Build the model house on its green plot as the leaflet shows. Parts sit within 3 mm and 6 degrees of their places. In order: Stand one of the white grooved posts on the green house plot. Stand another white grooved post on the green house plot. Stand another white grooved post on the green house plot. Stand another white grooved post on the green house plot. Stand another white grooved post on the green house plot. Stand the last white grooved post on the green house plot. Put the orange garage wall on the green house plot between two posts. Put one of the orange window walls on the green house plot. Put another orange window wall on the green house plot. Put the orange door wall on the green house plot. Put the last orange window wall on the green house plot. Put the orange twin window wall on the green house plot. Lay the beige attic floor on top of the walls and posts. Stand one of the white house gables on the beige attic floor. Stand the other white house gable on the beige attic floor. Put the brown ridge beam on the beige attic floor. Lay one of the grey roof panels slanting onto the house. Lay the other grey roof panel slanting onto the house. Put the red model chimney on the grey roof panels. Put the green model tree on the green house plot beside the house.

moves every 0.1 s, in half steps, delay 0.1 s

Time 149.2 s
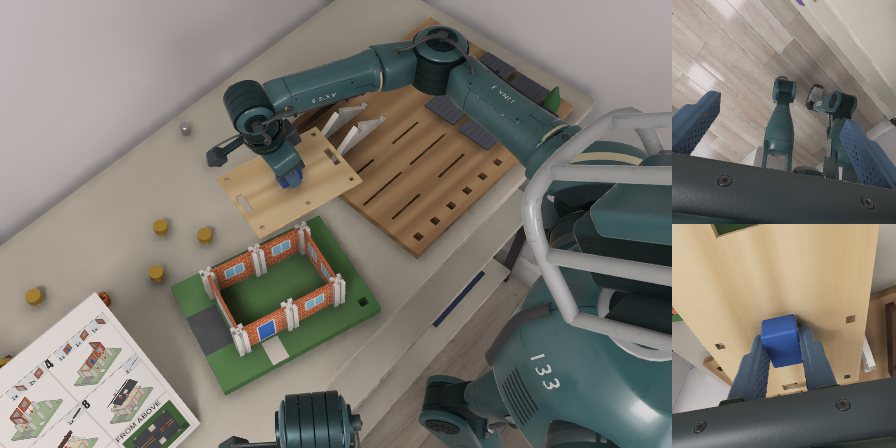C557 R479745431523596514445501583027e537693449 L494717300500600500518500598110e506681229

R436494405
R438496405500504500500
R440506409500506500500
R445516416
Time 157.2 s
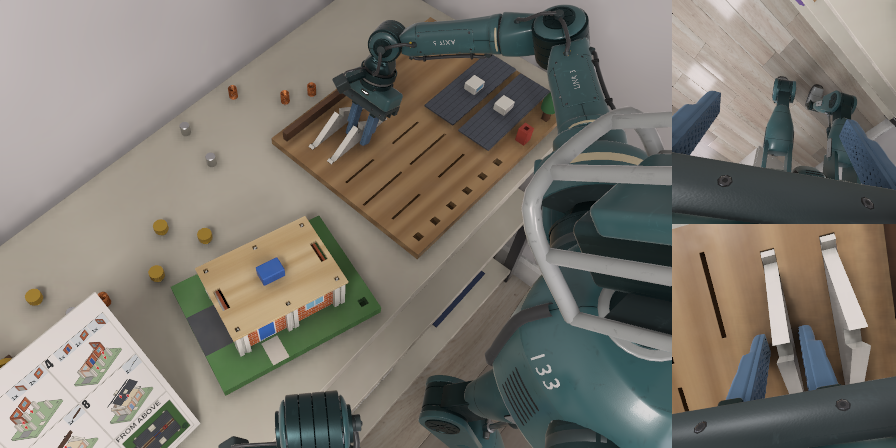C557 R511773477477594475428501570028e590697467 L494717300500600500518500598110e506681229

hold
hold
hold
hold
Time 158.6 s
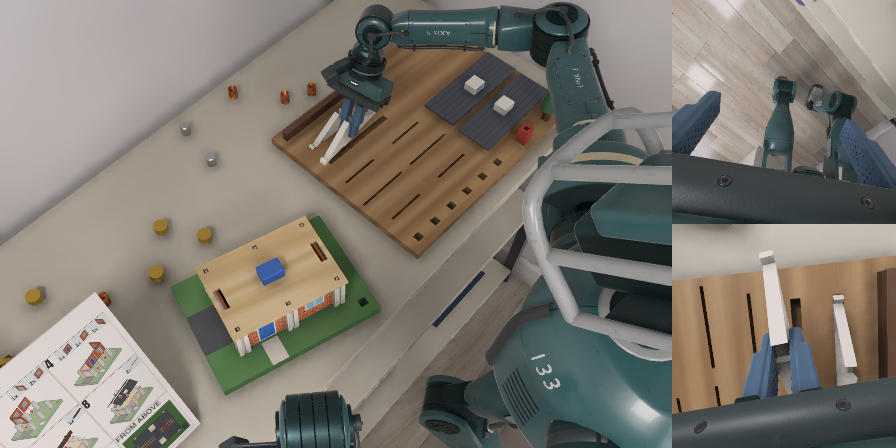C557 R504757466481594471418501558011e588696467 L494716301500600500518500598110e506681229

R448454410500466500500
R448454410500466500500
R448458408498466500500
R446460408498466500500
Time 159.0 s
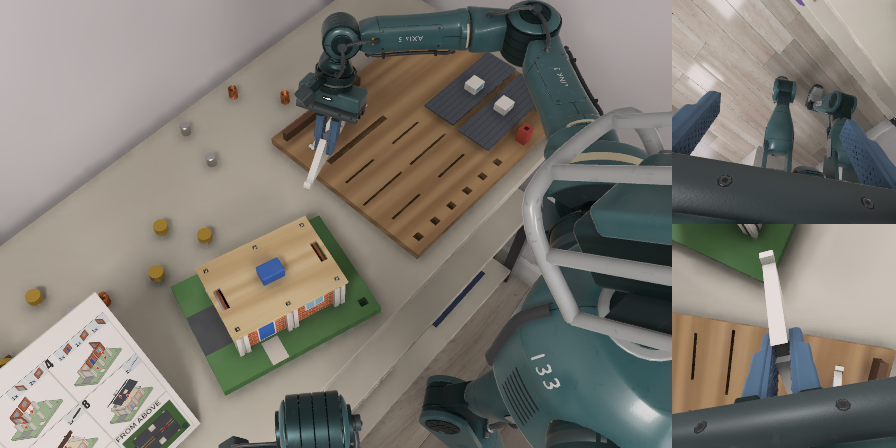C557 R494747447488594468407501536011e575694466 L494717301500600500518500598110e506681229

R446464406500466500500
R446468404500466500500
R446474404500466500500
R446478406498466502500e412486455
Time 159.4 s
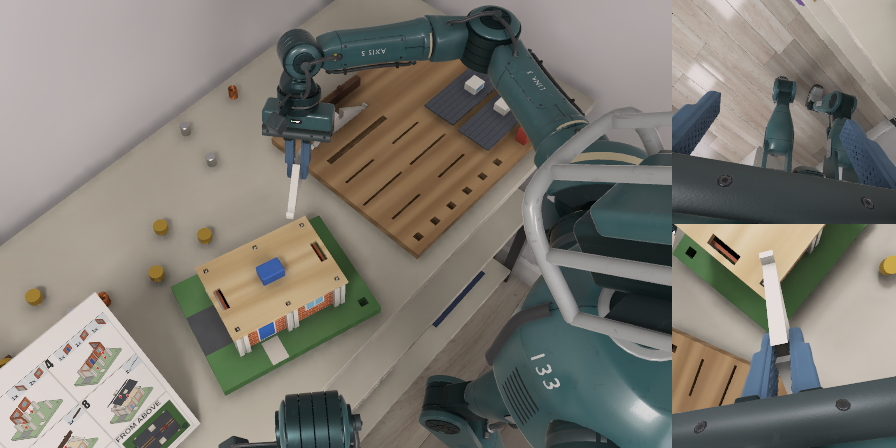C557 R481739425498594466400501508011e553693459 L494717300500600500518500598110e506681229

R446482404498466502500
R444486404500466500500
R446492402500466500500
R446496404500466500500
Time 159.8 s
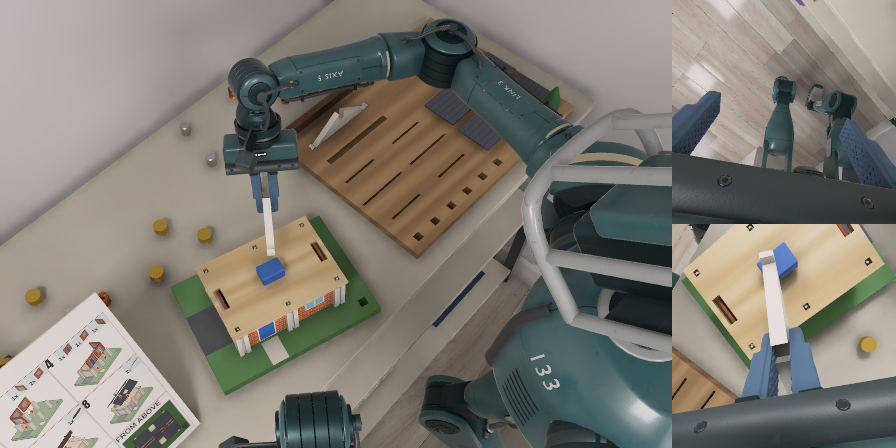C557 R472735408506594465401501486011e539691451 L494716301500600500518500598110e506681229

R446500404500466502500
R446508406500468502500
R453532418500470500500
R463554435500474500500
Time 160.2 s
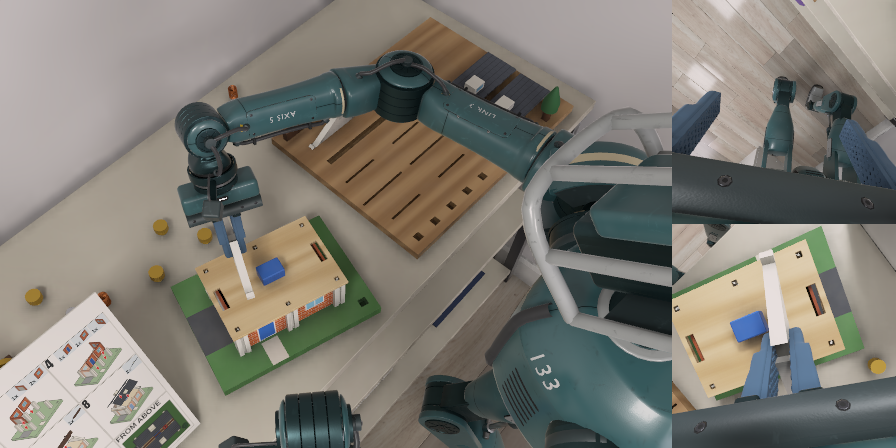C557 R460735388514594468407501462011e522691432 L494716301500600500518500598110e506681229

R479556464500484502500
R491544485500492502500
R498524498
hold
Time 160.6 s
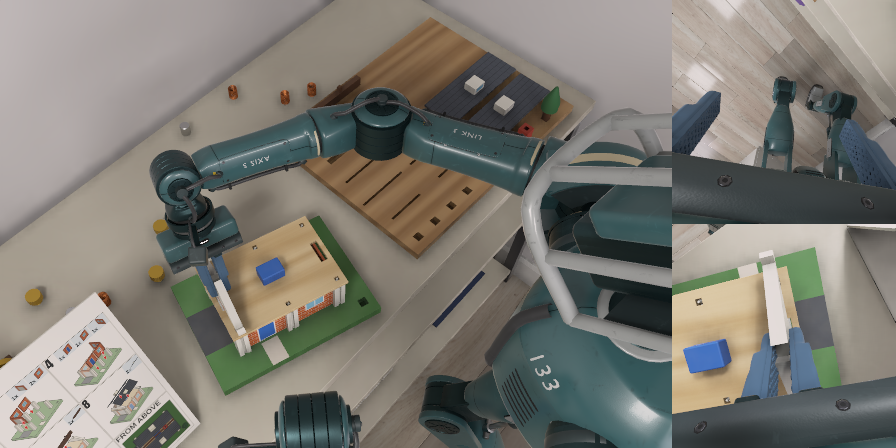C557 R455746378518594470413500450011e515696420 L494716301500600500518500598110e506681229

hold
hold
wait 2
R498506500
R498510500
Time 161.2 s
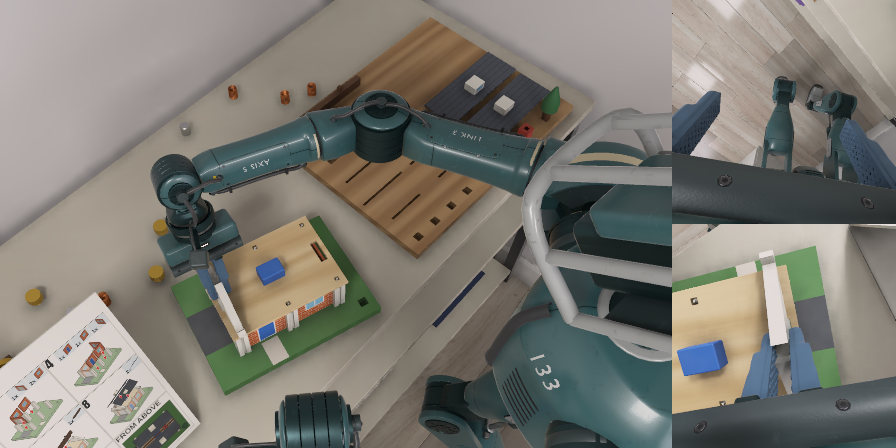C557 R455747378518594470413500450011e515696420 L494717300500600500518500598110e506682229

R498512500
R500508500
R498506500
R498504502
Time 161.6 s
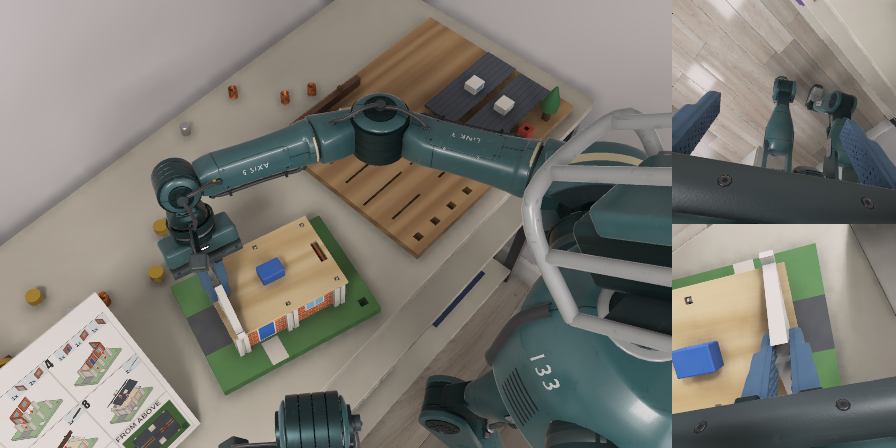C557 R455749378518594470413500450011e515697420 L494717300500600500518500598110e506682229

R500504500
R504504500
R502506500
R500506500
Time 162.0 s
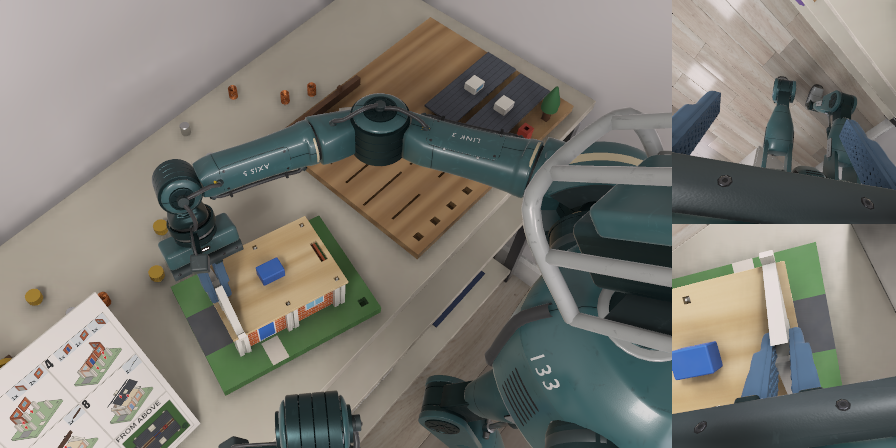C557 R455750378518594470413500450011e515697420 L494717300500600500518500598110e506681229

R500506500
hold
R500502500
hold
R500502500500500498515
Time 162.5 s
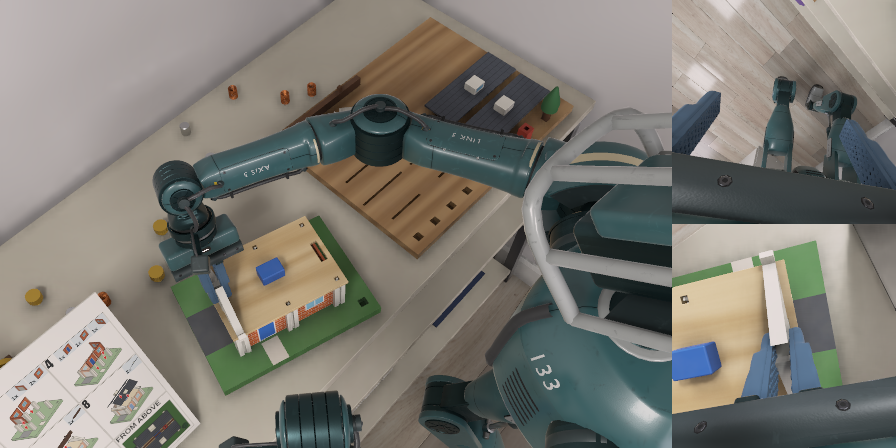C557 R455750378518594470413500450011e515698420 L494717300500600500518500598110e506681229

hold
hold
hold
R500496500
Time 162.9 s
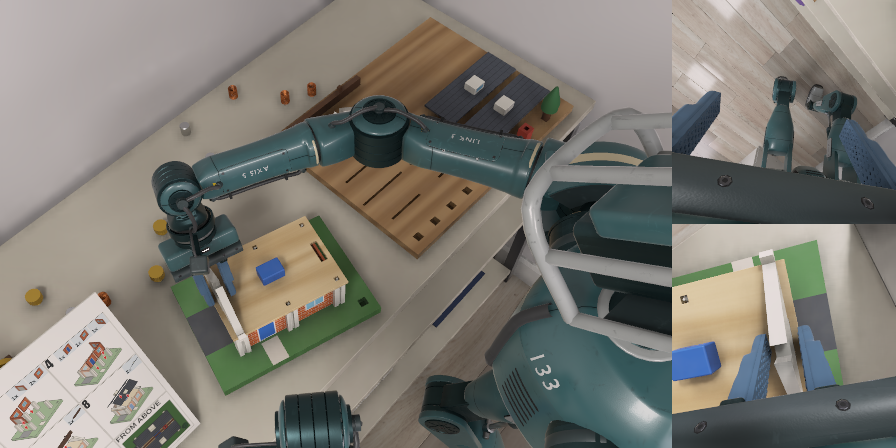C557 R455751378518594470413501450026e515698419 L494717300500600500518500598110e506682229

R500484500
R500464500
R502434506500504500500
R506416520500510500500
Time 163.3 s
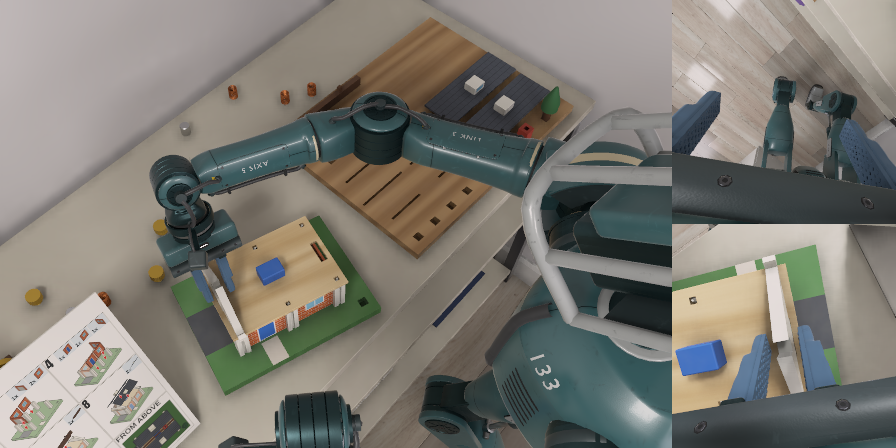C557 R455743379518594470413501451026e515694420 L494717300500600500518500598110e506681229

R520432549500520500500
R534464577500530500500
R542496597500534500500e564496599
R542514601498534500500
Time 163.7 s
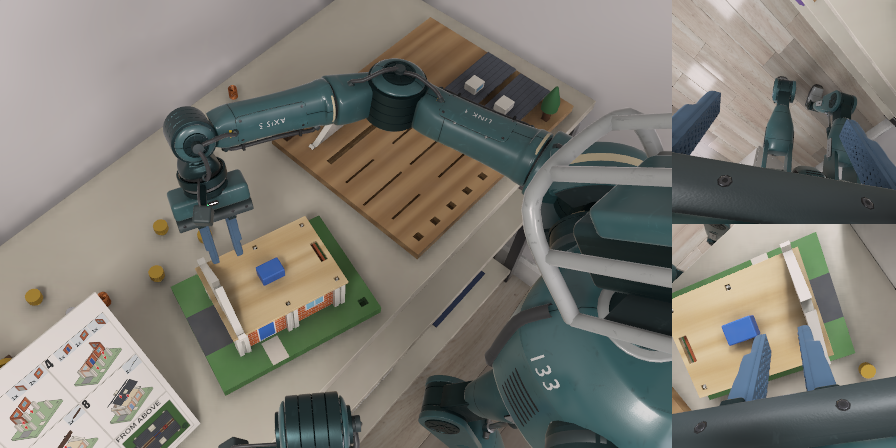C557 R461734393512594467405501468026e524690436 L494717301500600500518500598110e506681229

R542524599500534500500
R542526599500532500500
R544526601500532500500
R544526601500534500500
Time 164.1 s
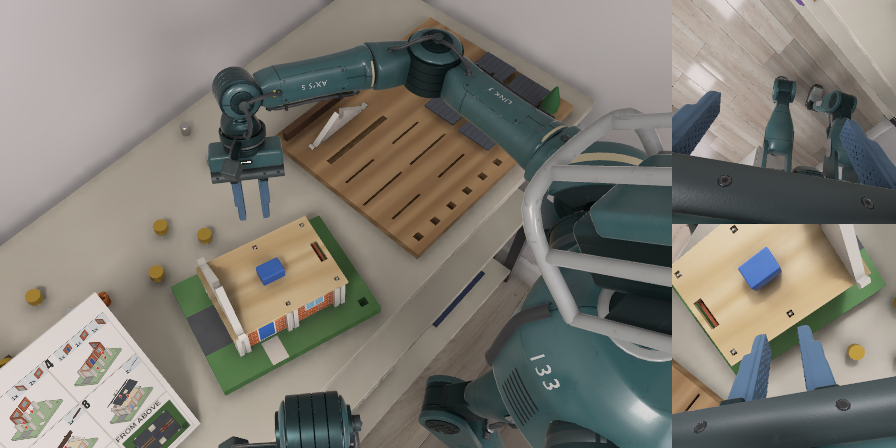C557 R469739411504594465401500489026e536692448 L494717300500600500518500598110e506681229

R544526599500534498500
R544526599500532498500
R542526601500532500500
R544526601500534500500
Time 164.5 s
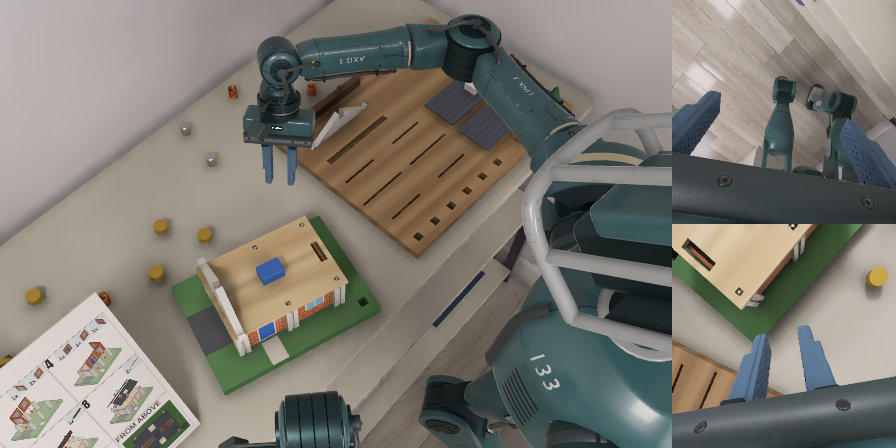C557 R478744432496594465401501513026e552695459 L494717300500600500518500598110e506681229

R544524601500534500500e564498525
R544524601500532500500
R542524601502532500500
R544528601502534500500
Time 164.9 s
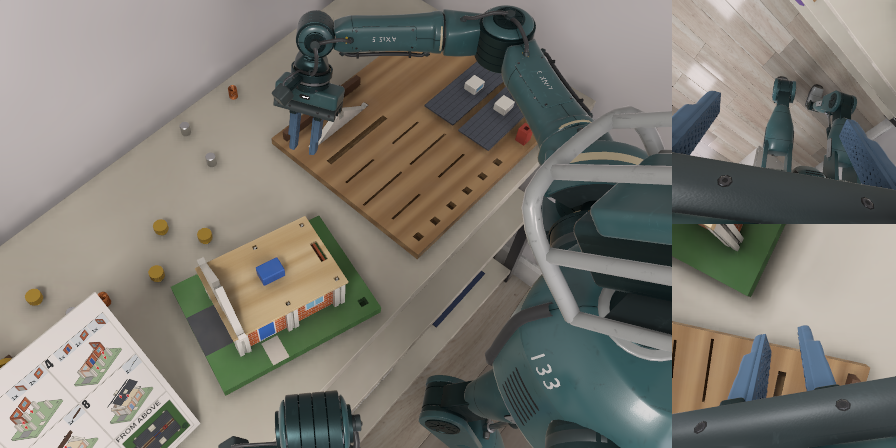C557 R488750456487594468408501540026e569696465 L494717300500600500518500598110e506681229

R544526601500534500500
R546526601500534500500
R544528599500532500500
R540530591502530500500
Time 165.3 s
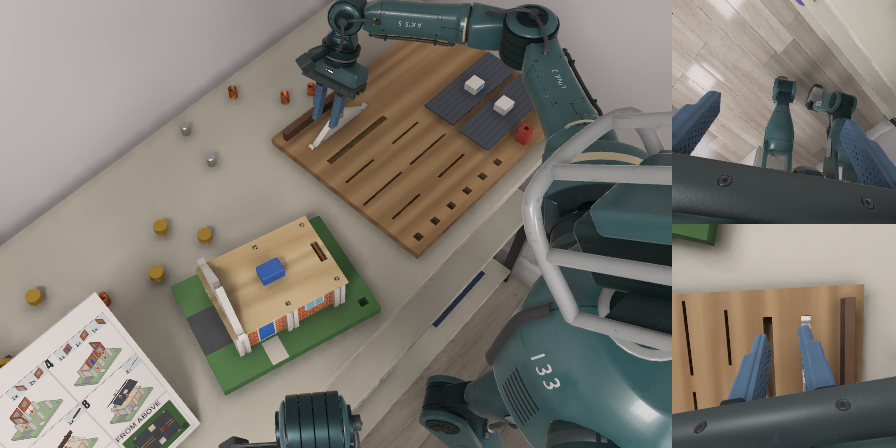C557 R497756477479594472421501561026e578697467 L494717300500600500518500598110e506681229

R529530566502522500500
R517526539500514500500
R507514515
hold
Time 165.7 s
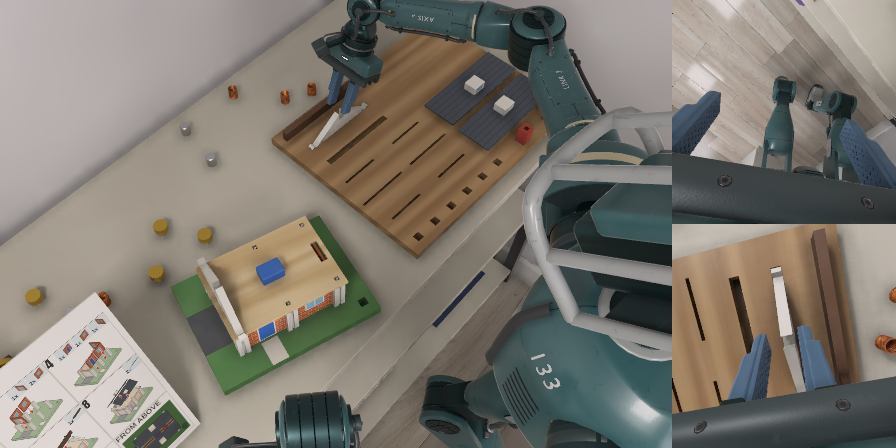C557 R501760487476594474428501570026e580697467 L494717300500600500518500598110e506681229

R500500500
hold
R498504500
R498516500
R500532498500500498500
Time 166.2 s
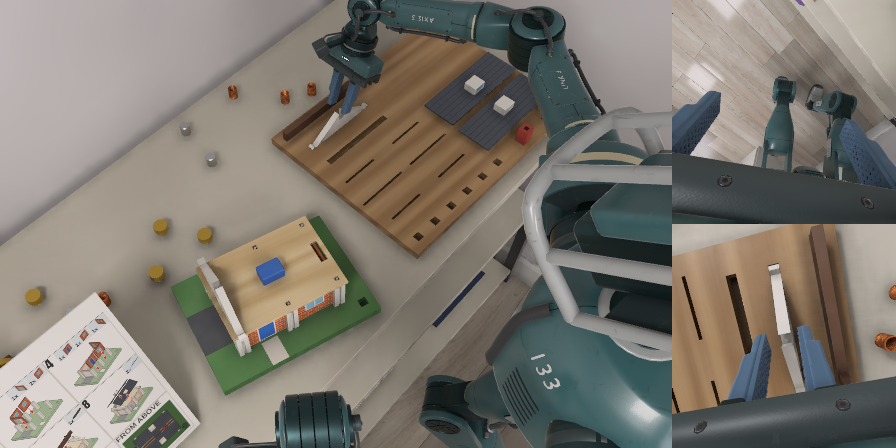C557 R501761487476594474428501570026e580698467 L494717300500600500518500598110e506681229

R500550498
R500558500
R500542500
R500522500
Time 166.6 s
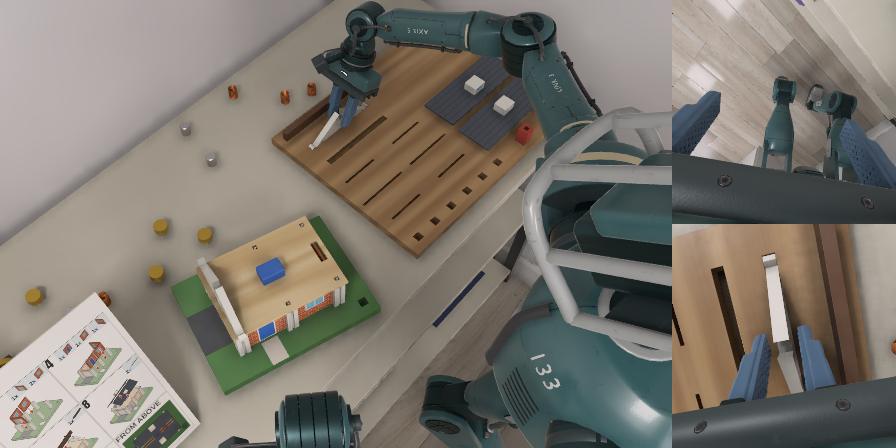C557 R501772487477594474428502570026e577701466 L494717301500600500518500598110e506681229

hold
hold
hold
R500500500500500500474
hold
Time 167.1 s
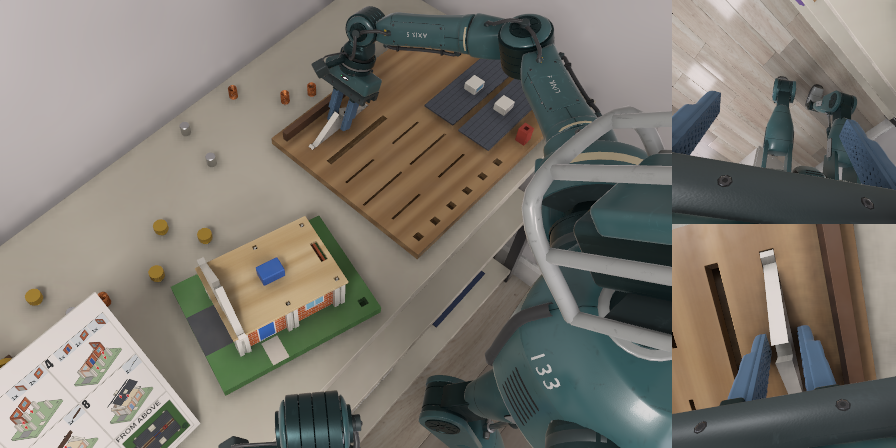C557 R501773487477594474428501570026e577701466 L494717300500600500518500598110e506681229

R500500500
hold
hold
hold
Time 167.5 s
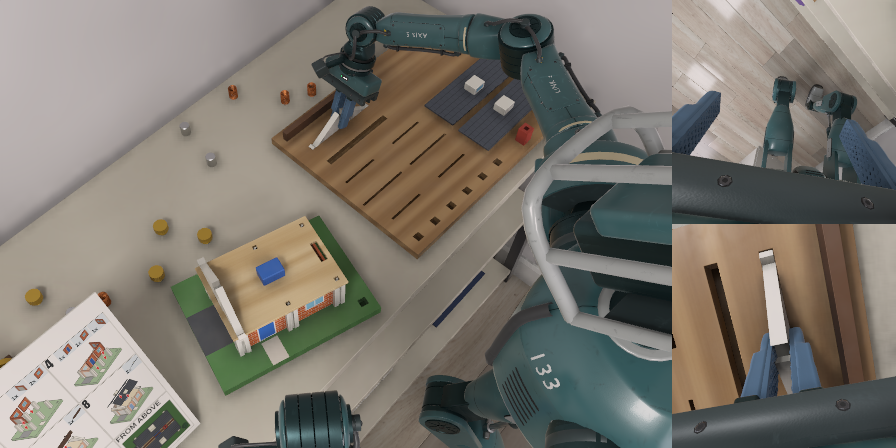C557 R501773487477594474428501570012e577701466 L494717301500600500518500598110e506681229

R500492500
R500478500
R499458492500496500500
R498444478500490500500
R494442456500480500500
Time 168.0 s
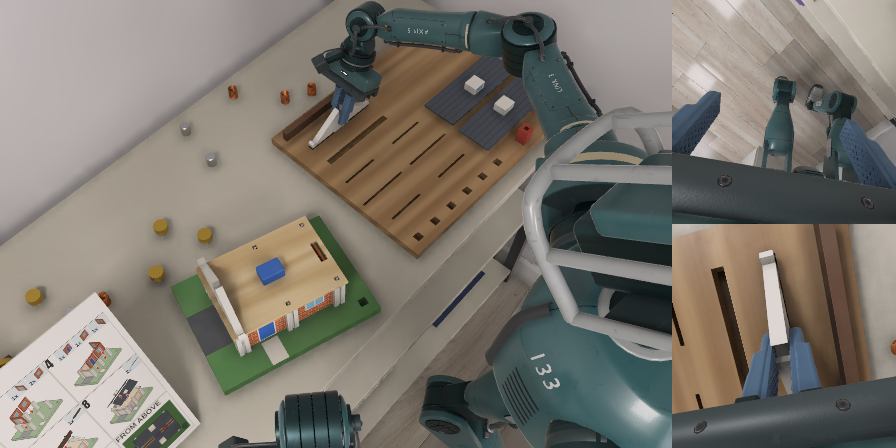C557 R501769486477594474428501569011e578700467 L494717301500600500518500598110e506681229

R493450434500470500500
R491458418500464500500
R491462414500464500500e500486502
R491464412498464500500
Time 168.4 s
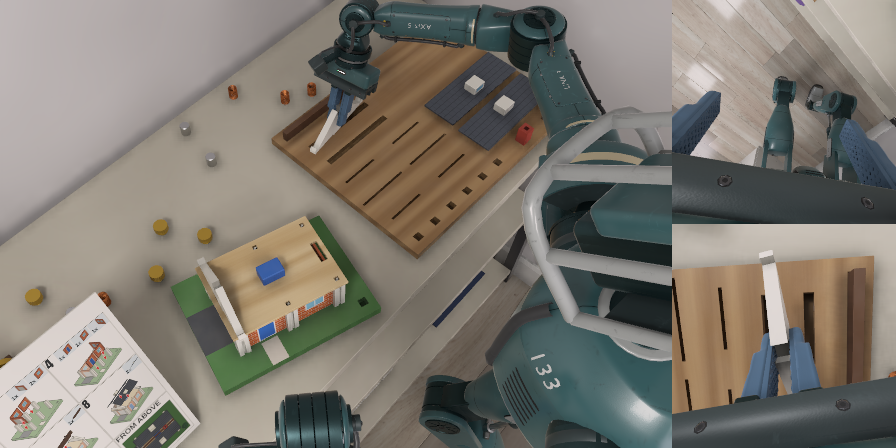C557 R500758474482594471416501554011e580697467 L494717300500600500518500598110e506681229

R491466412498462500500
R493470412498462500500
R491470412500464500500
R491472412500464500500
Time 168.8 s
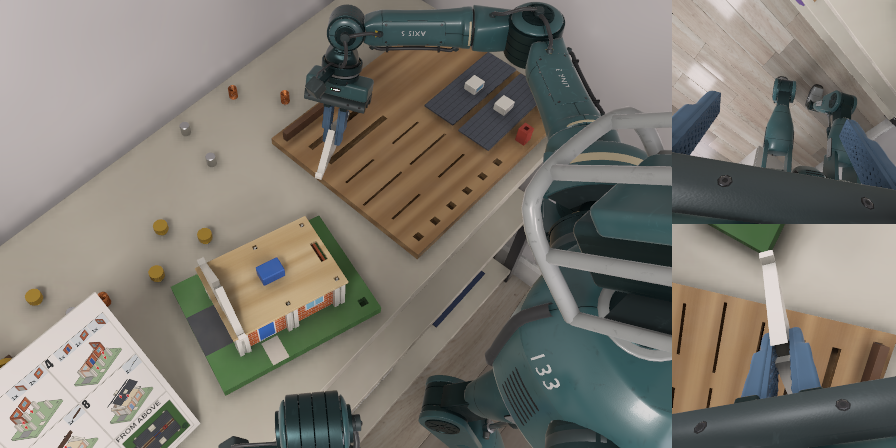C557 R498751455491594467404501529011e578696467 L494717301500600500518500598110e506681229

R491474410498462500500
R491476410498462498500
R491478410500464498500
R491478410500464500500e453490490
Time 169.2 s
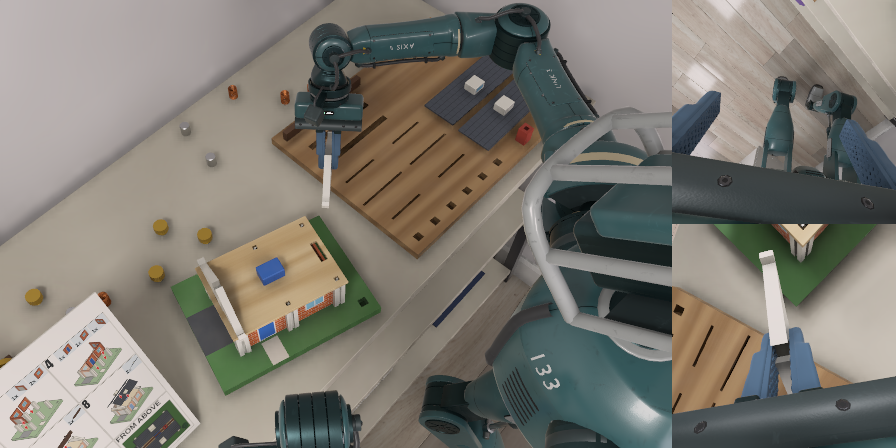C557 R497745435501594465400501499011e568695465 L494717301500600500518500598110e506681229

R493480410498464500500
R491484410498464500500
R491488410500464500500
R493498414500464500500
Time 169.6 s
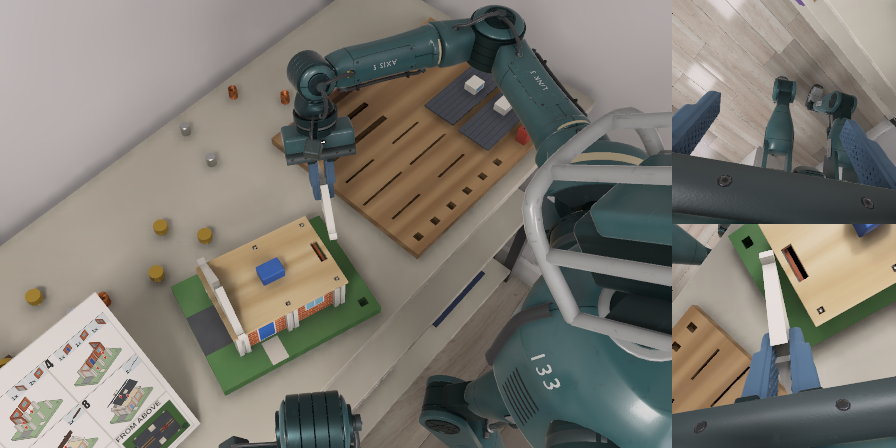C557 R495741416510594467404501473011e557694461 L494717301500600500518500598110e506681229

R493514420500464500500
R495528440498472500500
R497534468498484500500
R499526488500492500500
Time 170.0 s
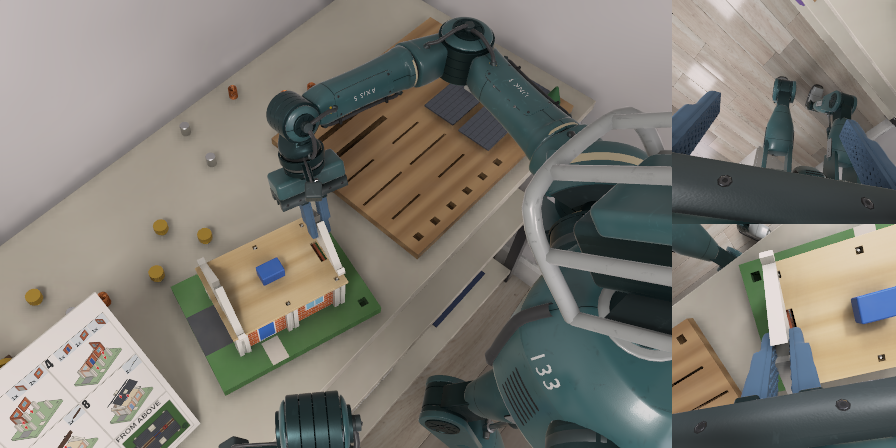C557 R494744401518594470412501452011e548696457 L494717300500600500518500598110e506681229

R500514498
hold
hold
hold
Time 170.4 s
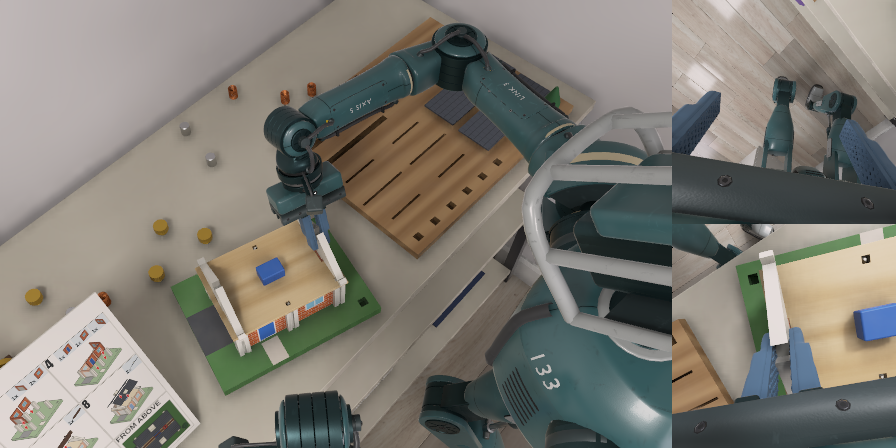C557 R494747401518594470413501450011e547697456 L494717300500600500518500598110e506681229

hold
R500502500
R500506500
R500510500
R500508500
R498506500
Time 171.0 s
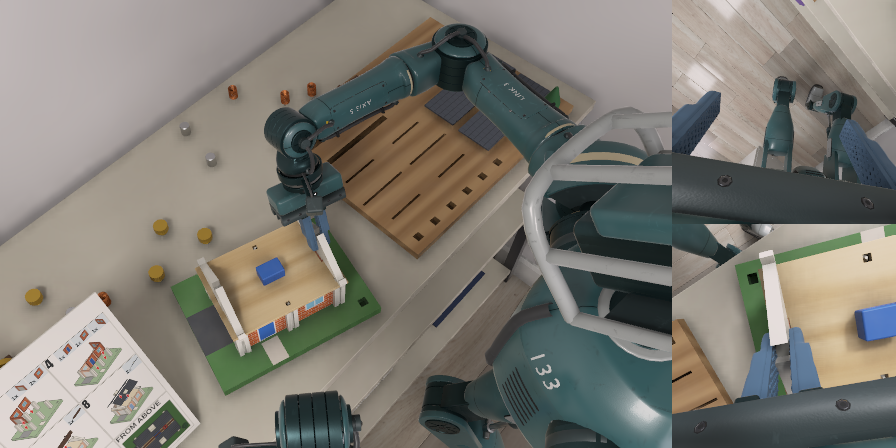C557 R494748401518594470413501450011e547697456 L494717300500600500518500598110e506681229

R498506500
R500506498
R504504498
R502504500
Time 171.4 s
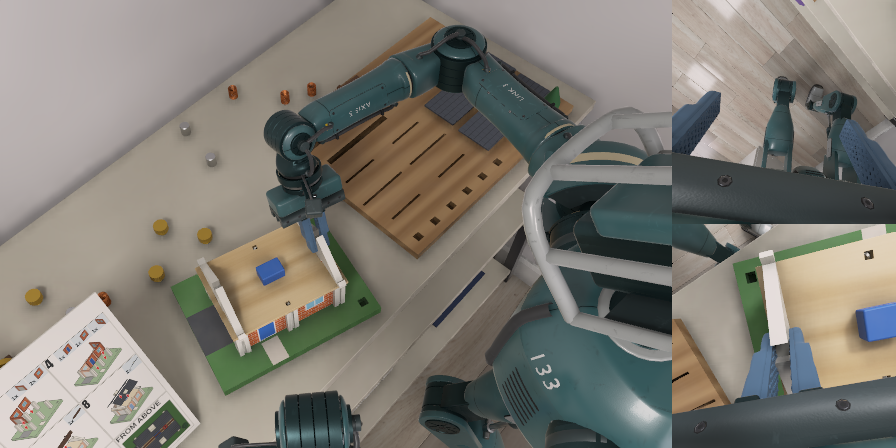C557 R494749401518594470413501450011e547698456 L494717300500600500518500598110e506681229

R500506500
hold
R500502500
hold
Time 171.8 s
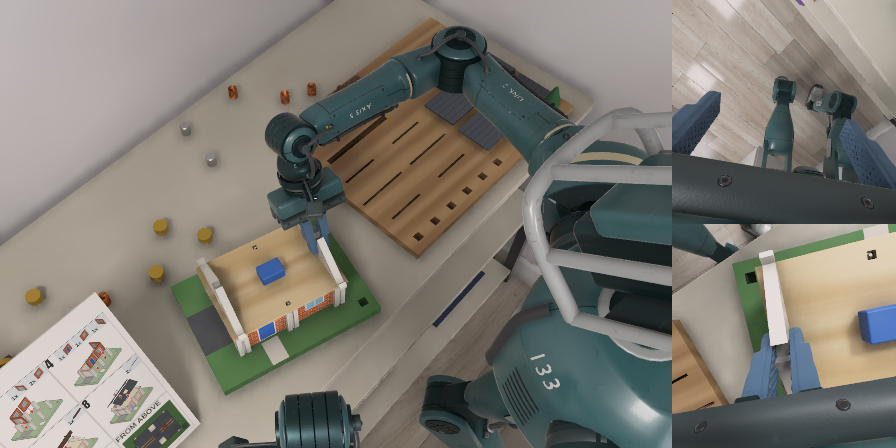C557 R494750401518594470413501450011e547698456 L494717300500600500518500598110e506681229

hold
R500500500500500500515
hold
hold
hold
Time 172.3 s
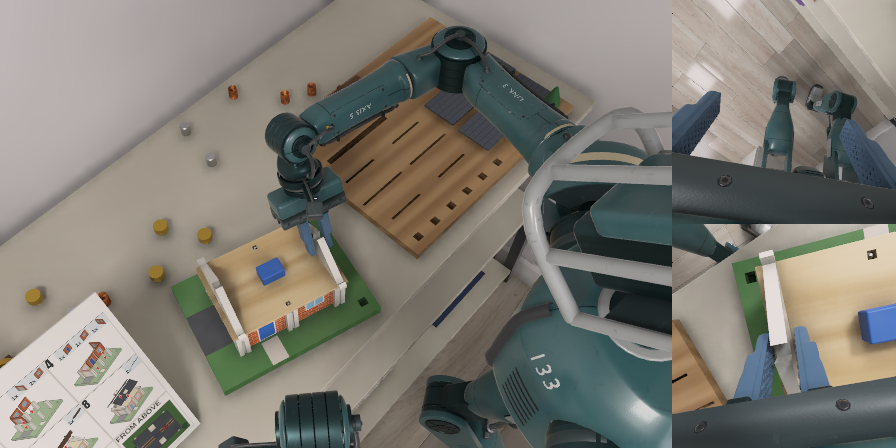C557 R494750401518594470413501450025e547698456 L494717300500600500518500598110e506681229

R500492500
R500476500
R498452506500504500500e504476504
R499426514502508502500e507466507
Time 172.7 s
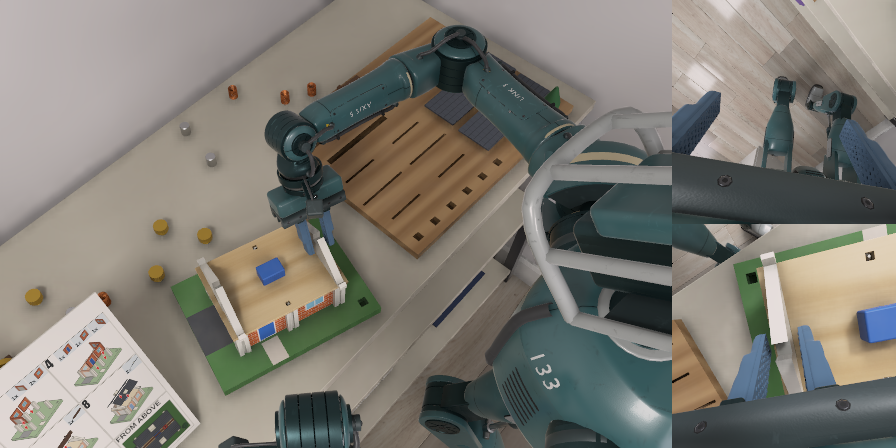C557 R494747401518594470413501450026e548696457 L494717301500600500518500598110e506681229

R499430538504518502500e519468510
R502462568508528501500
R502496592508534501500
R504518602510536501500
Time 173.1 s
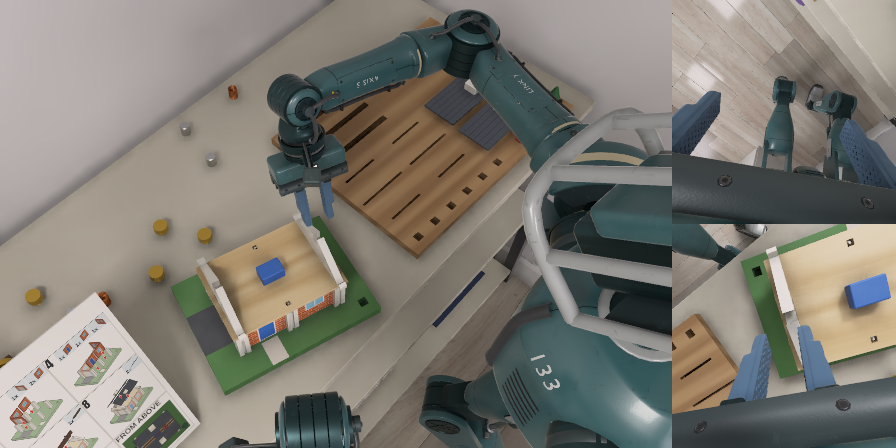C557 R494736411513595472407502464026e555692460 L494717300500600500518500598110e506681229

R505530604510536501500
R505534604510536501500
R505534606510538501500
R505532604510538501500
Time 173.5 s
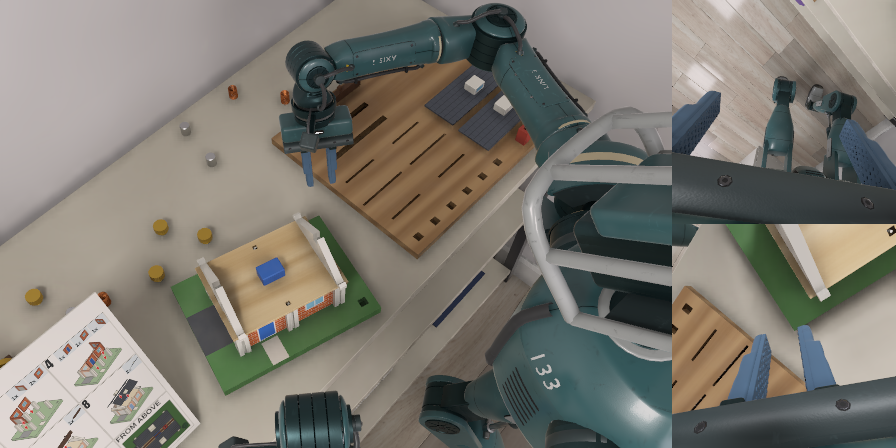C557 R494741430506597475401502487026e563693464 L494717300500600500518500598110e506681229

R505532604510536499500
R505532604512536499500
R505532606512536499500
R507532606510536499500e510500503
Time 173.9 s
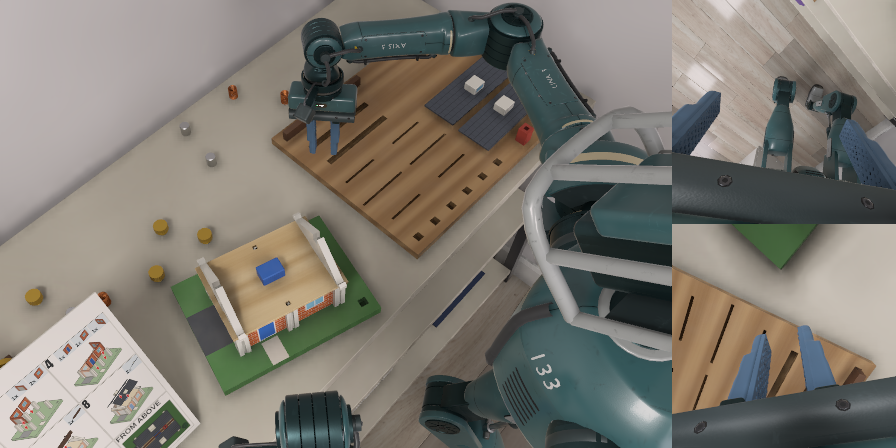C557 R495749454499599483402502517026e570695466 L494717300500600500518500598110e506681229

R507532604510536497500e504496502
R507532604510536497500
R506532602512536495500
R509532604512538495500
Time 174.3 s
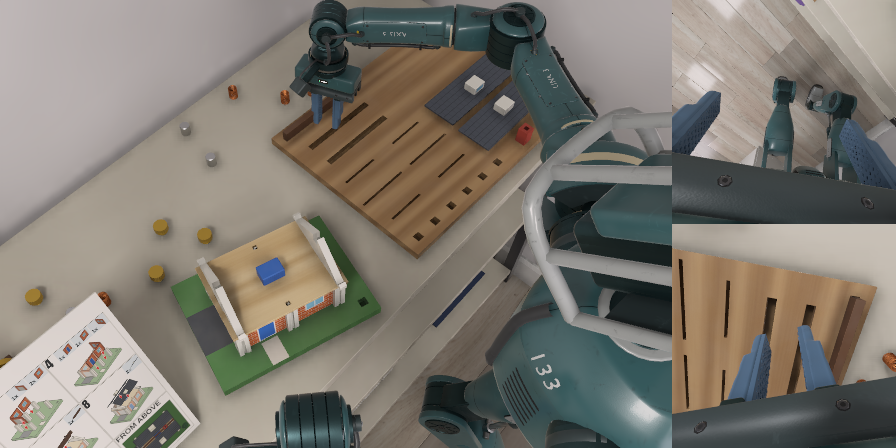C557 R496755474498599489408502539026e570695466 L494717300500600500518500598110e506682229

R508534600510536495500
R508536598510534497500
R505534580510528497500
R502530552506520498500
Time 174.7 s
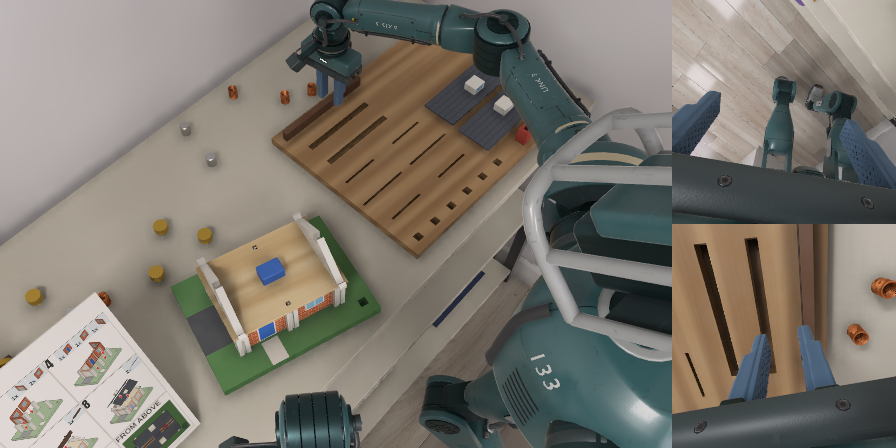C557 R498763497499600497424501565026e562698463 L494717301500600500518500598110e506681229

R500522526504512498500
hold
hold
hold
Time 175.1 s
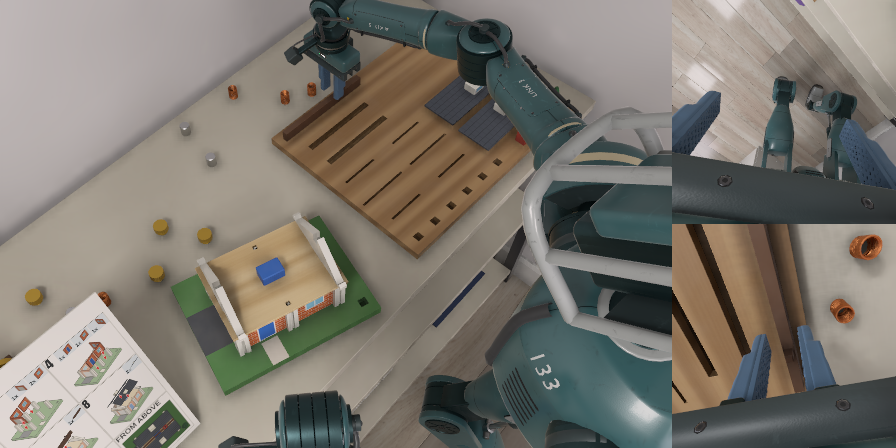C557 R498767502500600499429501570026e559700462 L494717300500600500518500598110e506681229

R500512500
R500524500500500502500
R498534500
R498536500
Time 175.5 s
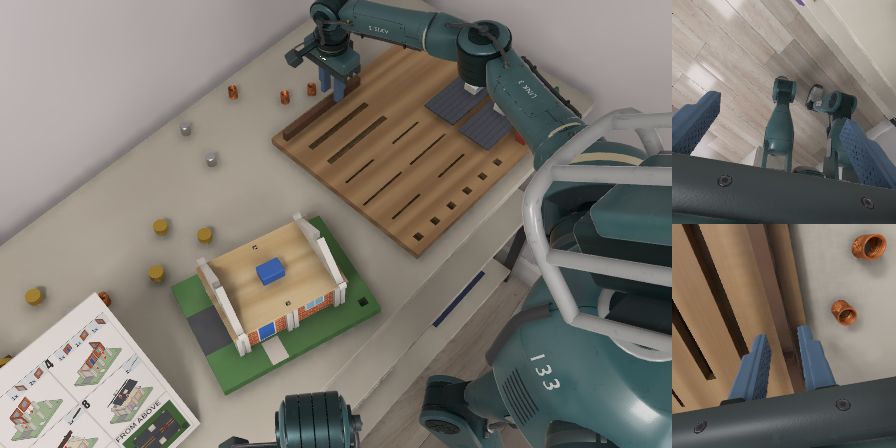C557 R498769502500600499429501570026e559701462 L494717300500600500518500598110e506681229

R500528498
R500514498
R500504500
hold
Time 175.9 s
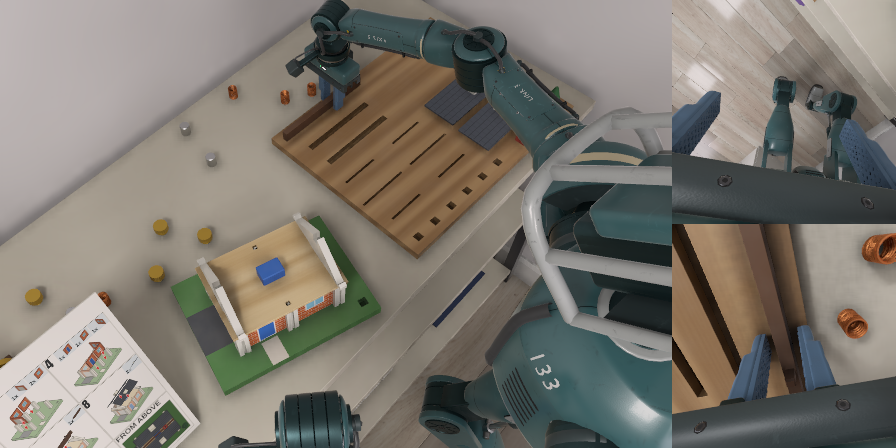C557 R498774502500600499429500570026e558703461 L494717301500600500518500598110e506681229

hold
R500500500500500500474
hold
hold
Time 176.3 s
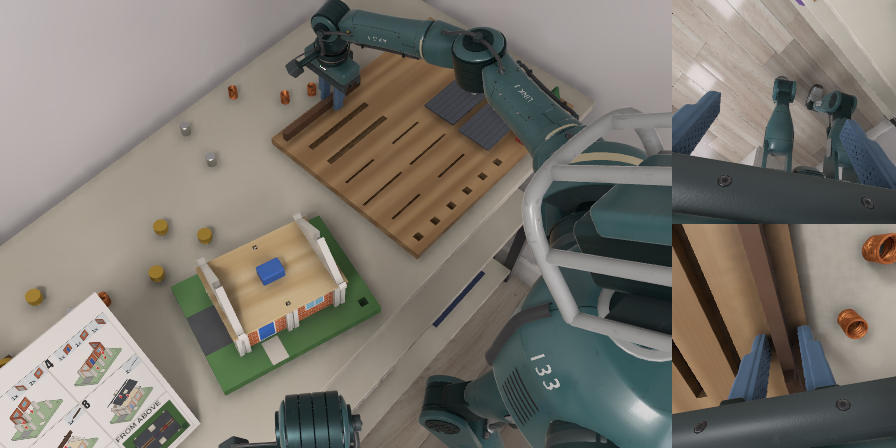C557 R498775502500600499429500570022e558703461 L494717300500600500518500598110e506681229

hold
hold
hold
R500496500
R500482500
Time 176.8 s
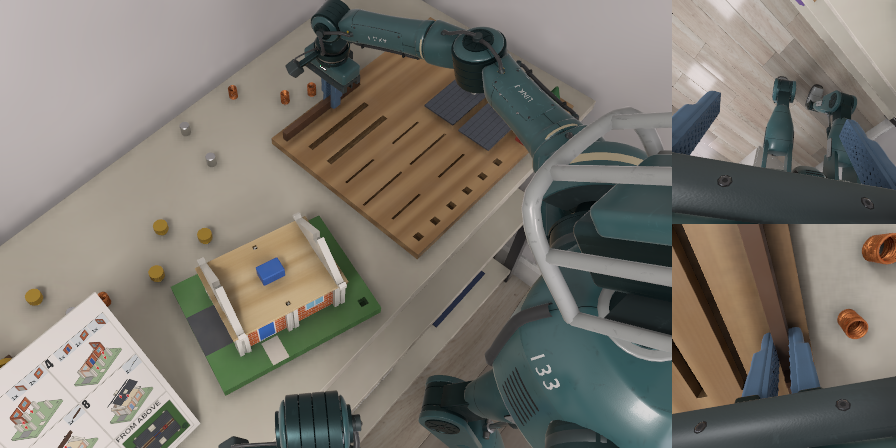C557 R498774502500600499429500570011e558703461 L494717301500600500518500598110e506681229

R500466496
R496448478502502500500
R490440455502504502500
R486444427504506504500
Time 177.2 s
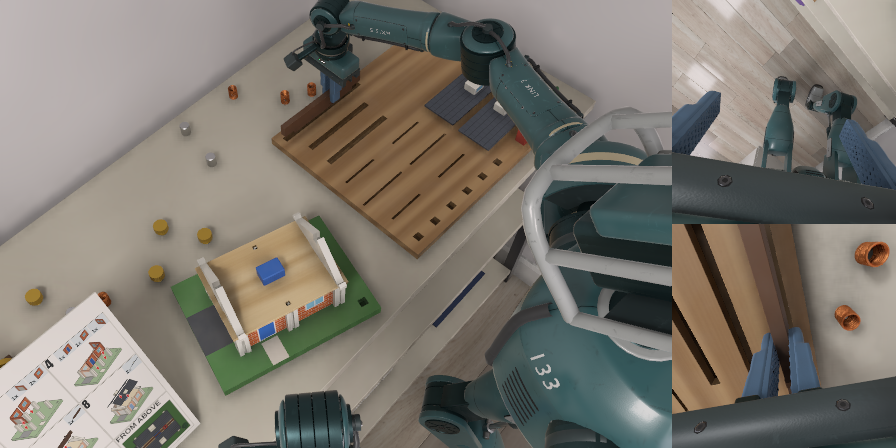C557 R497765498499600500430499571011e563699463 L494717301500600500518500598110e506681229

R484454407504506504500
R481462395504506504500
R479464391502508506500
R481466391502508506500e504486502
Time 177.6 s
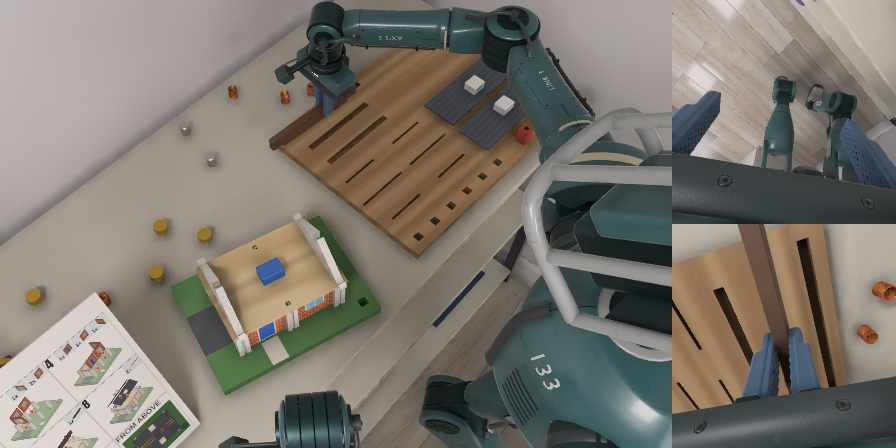C557 R494757480497600504433495574011e569696465 L494717300500600500518500598110e506681229

R481466391504508504500e492486499
R481466389504508504500e480488498
R481466389504508504500e473494492
R481464391504508504500e467490491
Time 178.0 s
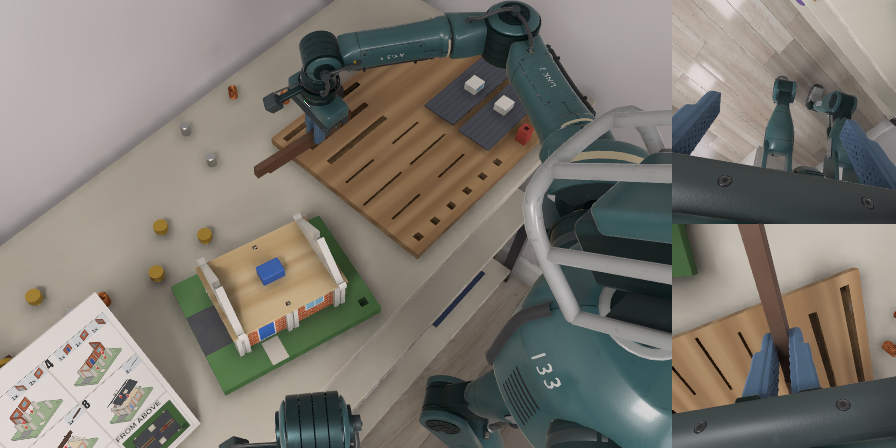C557 R490750457494599508438490577011e568693465 L494717300500600500518500598110e506681229

R481464393504508504500e455486486
R481466393504508504500
R481466391504506504500
R481466391504506504500
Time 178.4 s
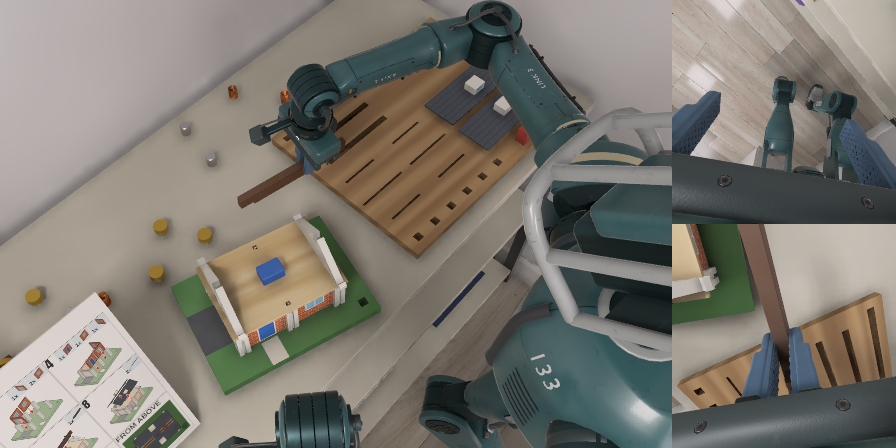C557 R487742435492599513442485580011e559691462 L494717301500600500518500598110e506681229

R481466391504508504500
R481466391504508504500
R481466391504508504500e428476452
R483476393504508504500e429476446
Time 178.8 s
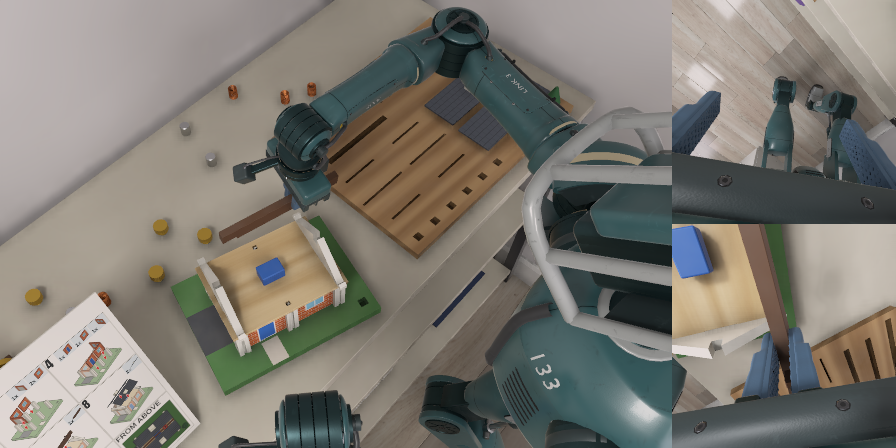C557 R483735412490598517447480582011e545688455 L494717301500600500518500598110e506681229

R484490399504508504500
R490510429
R495522462502502502500
R499520488
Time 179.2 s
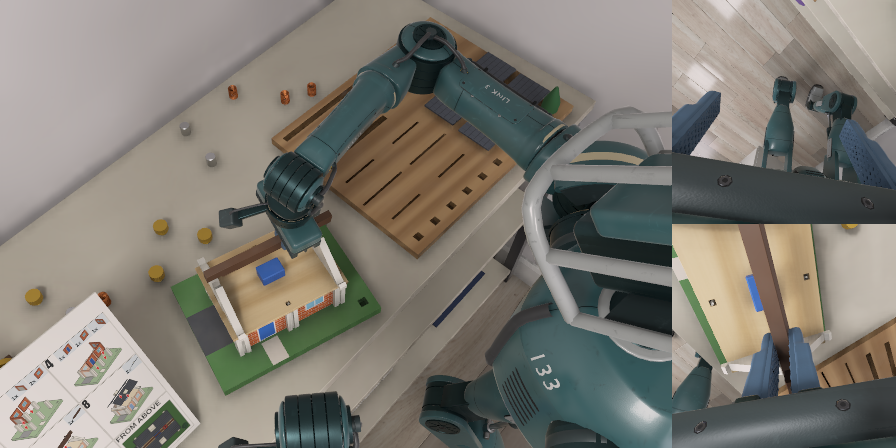C557 R480735394488597521451476584011e531685443 L494717300500600500518500598110e506681229

hold
hold
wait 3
R498500502
hold
